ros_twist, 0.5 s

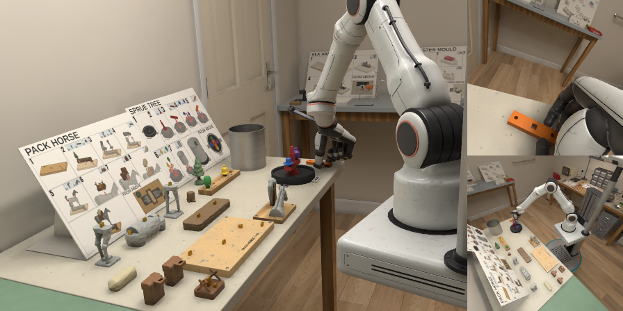R 561 -454 818, 21 -1 -98, -5 -100 0, 10, tips 25 43 155, 25 87 157, 9 62 105, -14 57 94, -31 55 84. Base. Camera -245 974 1341, 62 -73 -27, -77 -63 -8

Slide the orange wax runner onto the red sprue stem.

twist: {linear: {x: 0.000, y: 0.000, z: 0.000}, angular: {x: 0.00, y: 0.00, z: 0.00}}
gripper: {position: 0.000}
thumb: {thumb_x: 0.002, thumb_y: 0.013, thumb_z: -0.006}
index: {index_x: 0.002, index_y: -0.012, index_z: -0.007}
middle: {middle_x: 0.000, middle_y: -0.001, middle_z: -0.010}
ring: {ring_x: 0.000, ring_y: 0.000, ring_z: -0.007}
little: {little_x: 0.001, little_y: 0.002, little_z: -0.008}
cmd_vel: {linear: {x: 0.000, y: 0.000}, angular: {z: 0.000}}
